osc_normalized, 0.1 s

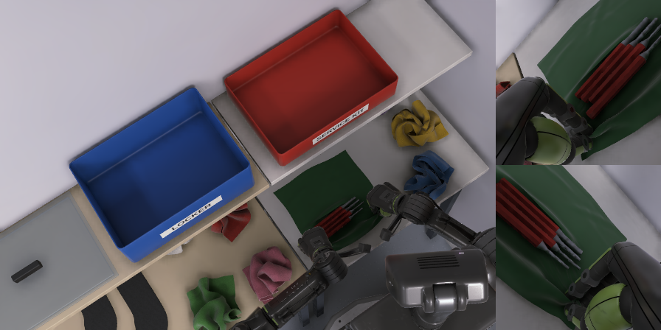R 353 -171 15, 0 -1 -100, 98 20 0, 0, tips 15 36 123, 22 47 125, 3 45 124, -13 47 122, -27 49 110. L 357 26 17, 0 0 -100, -98 21 0, 0, tips 15 -38 125, 22 -49 125, 8 -50 127, -12 -47 122, -28 -49 109. Base. Camera -57 321 1932, 36 -13 -92, -55 -83 -10

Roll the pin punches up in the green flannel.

[0.005, -0.001, 0.021, 0.000, 0.000, 0.000, 1.00, 0.000, 0.000, 0.000, 0.000, 0.000, 0.000, 0.000, 0.000, 0.000, 0.000, 0.000, 0.000, 0.000, 0.000, 0.000, 0.004, 0.000, 0.020, 0.000, 0.000, 0.000, 1.00, 0.000, 0.000, 0.000, 0.000, 0.000, 0.000, 0.000, 0.000, 0.000, 0.000, 0.000, 0.000, 0.000, 0.000, 0.000, 0.000, 0.000, 0.000]
